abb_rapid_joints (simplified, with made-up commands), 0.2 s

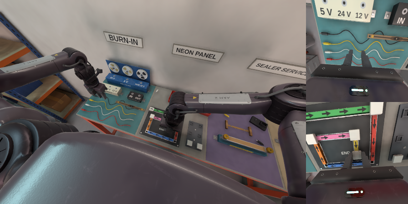R joints 86 10 -112 107 -69 -10 4, 335 6 861, 0 0 -100, 2 -100 0, 27. L joints 106 89 -120 102 -77 -2 -75, 375 479 923, 0 0 -100, 3 -100 0, 26. Torso joints 776. Base. Camera 120 27 1473, 51 19 -84, 35 -94 0
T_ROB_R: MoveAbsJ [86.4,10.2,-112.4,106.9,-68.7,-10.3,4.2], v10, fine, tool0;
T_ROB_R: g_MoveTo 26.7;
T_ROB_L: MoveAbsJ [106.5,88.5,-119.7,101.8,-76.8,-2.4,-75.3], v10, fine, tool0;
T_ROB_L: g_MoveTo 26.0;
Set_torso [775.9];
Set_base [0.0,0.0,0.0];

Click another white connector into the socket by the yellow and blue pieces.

T_ROB_R: MoveAbsJ [85.9,10.0,-112.8,106.4,-68.2,-10.8,3.8], v30, fine, tool0;
T_ROB_R: g_MoveTo 16.7;
Set_base [0.0,-0.2,0.0];
